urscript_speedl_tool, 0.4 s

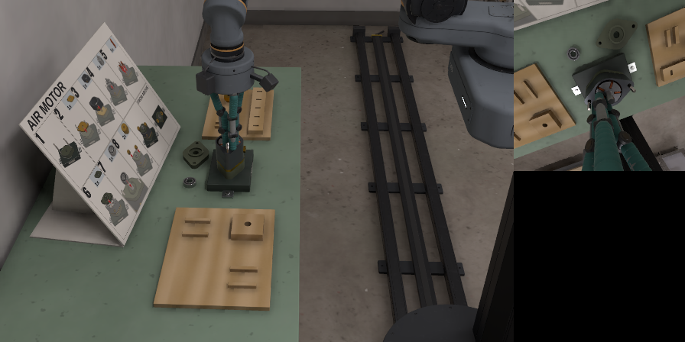R -66 787 1165, 0 100 0, -29 0 96, 5. Base. Camera 874, -1 60 80, 100 2 0

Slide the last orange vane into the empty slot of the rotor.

speedl(in_tool([-0.001, 0.000, 0.001, 0.00, 0.00, 0.00]), a=5)
rq_move(215)
set_base([0.000, 0.000, 0.000])
